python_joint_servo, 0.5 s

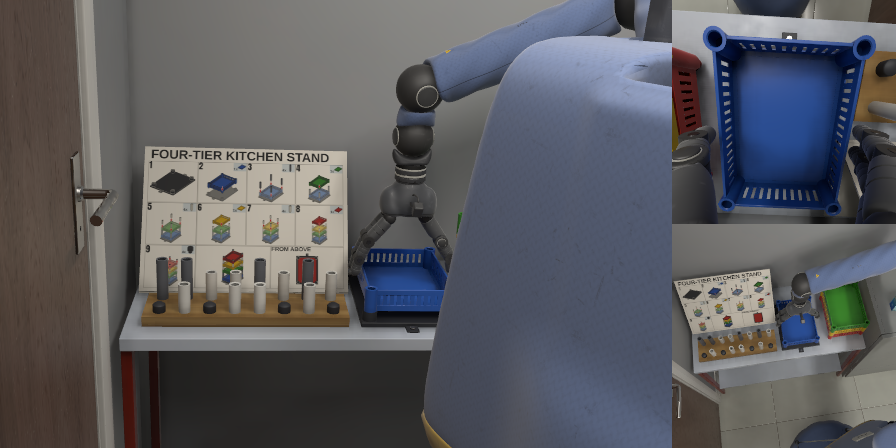R joints 114 33 -125 111 -63 10 98, 720 -182 75, 0 0 -100, 41 91 0, 152, tips 0 -99 172, 15 98 174, -15 98 174. Torso joints 557. Camera -477 667 641, 82 -47 -31, -48 -87 5
arm.servo_j([1.986, 0.583, -2.187, 1.940, -1.102, 0.182, 1.714])
arm.gripper.move(0.152)
arm.move_thumb(0.000, -0.099, 0.172)
arm.move_index(0.015, 0.098, 0.174)
arm.move_middle(-0.015, 0.098, 0.174)
torso.move(0.557)

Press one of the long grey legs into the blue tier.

arm.servo_j([2.043, 0.535, -2.169, 1.928, -1.109, 0.255, 1.544])
arm.gripper.move(0.148)
arm.move_thumb(0.000, -0.086, 0.176)
arm.move_index(0.015, 0.081, 0.178)
arm.move_middle(-0.015, 0.082, 0.178)
